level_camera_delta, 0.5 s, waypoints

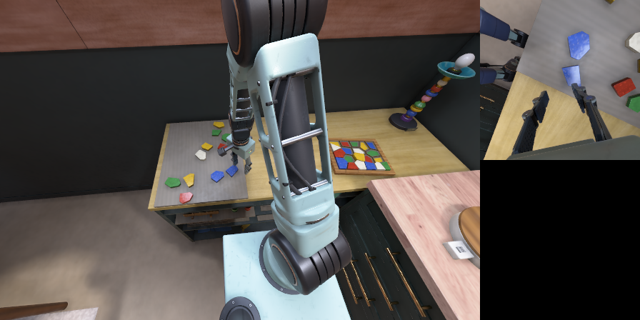R 5 639 425, 2 100 3, -75 -1 66, 58. Base. Head -6 54. Camera 1540, 0 81 58, 100 0 0

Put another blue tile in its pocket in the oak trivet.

R391512483497508502500 B500500500 E500499
